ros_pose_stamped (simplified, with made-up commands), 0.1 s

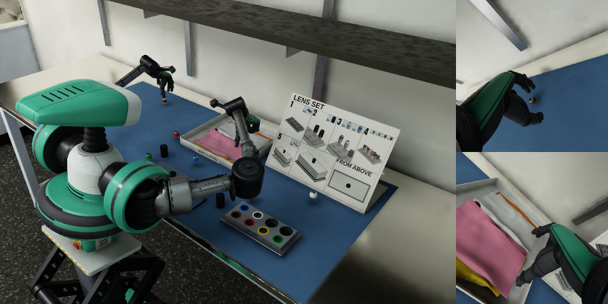R 640 -88 91, 3 4 -100, 98 18 4, 96, tips 15 -13 123, 24 106 124, 7 106 125, -10 40 66, -21 39 60. L 709 458 93, 6 3 -100, -91 -41 -6, 55, tips 15 -12 125, 24 -83 126, 6 -81 125, -10 -41 66, -21 -39 60. Base. Camera -397 -927 906, 62 55 -55, 66 -75 0
right_pose: {position: {x: 0.6399, y: -0.0883, z: 0.0906}, orientation: {x: -0.641, y: -0.767, z: -0.027, w: 0.002}}
right_gripper: {position: 0.0960}
right_thumb: {thumb_x: 0.0152, thumb_y: -0.0125, thumb_z: 0.1229}
right_index: {index_x: 0.0237, index_y: 0.1058, index_z: 0.1243}
right_middle: {middle_x: 0.0066, middle_y: 0.1063, middle_z: 0.1253}
right_ring: {ring_x: -0.0097, ring_y: 0.0398, ring_z: 0.0663}
right_little: {little_x: -0.0212, little_y: 0.0388, little_z: 0.0599}
left_pose: {position: {x: 0.7090, y: 0.4579, z: 0.0927}, orientation: {x: -0.840, y: 0.542, z: -0.017, w: 0.027}}
left_gripper: {position: 0.0552}
left_thumb: {thumb_x: 0.0151, thumb_y: -0.0116, thumb_z: 0.1245}
left_index: {index_x: 0.0237, index_y: -0.0830, index_z: 0.1257}
left_middle: {middle_x: 0.0065, middle_y: -0.0806, middle_z: 0.1254}
left_ring: {ring_x: -0.0096, ring_y: -0.0407, ring_z: 0.0662}
left_little: {little_x: -0.0214, little_y: -0.0393, little_z: 0.0596}
base: {forward: 0.0000, left: 0.0000, turn_left: 0.000}

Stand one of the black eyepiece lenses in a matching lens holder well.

right_pose: {position: {x: 0.6399, y: -0.0885, z: 0.0906}, orientation: {x: -0.641, y: -0.767, z: -0.027, w: 0.002}}
right_thumb: {thumb_x: 0.0153, thumb_y: -0.0125, thumb_z: 0.1229}
right_index: {index_x: 0.0238, index_y: 0.1060, index_z: 0.1243}
right_middle: {middle_x: 0.0060, middle_y: 0.1057, middle_z: 0.1254}
right_ring: {ring_x: -0.0098, ring_y: 0.0401, ring_z: 0.0663}
right_little: {little_x: -0.0210, little_y: 0.0388, little_z: 0.0595}
left_pose: {position: {x: 0.7153, y: 0.4893, z: 0.0873}, orientation: {x: -0.853, y: 0.520, z: -0.017, w: 0.032}}
left_gripper: {position: 0.0441}
left_thumb: {thumb_x: 0.0151, thumb_y: -0.0174, thumb_z: 0.1240}
left_index: {index_x: 0.0237, index_y: -0.0792, index_z: 0.1252}
left_middle: {middle_x: 0.0064, middle_y: -0.0767, middle_z: 0.1249}
left_ring: {ring_x: -0.0097, ring_y: -0.0407, ring_z: 0.0657}
left_little: {little_x: -0.0212, little_y: -0.0394, little_z: 0.0596}
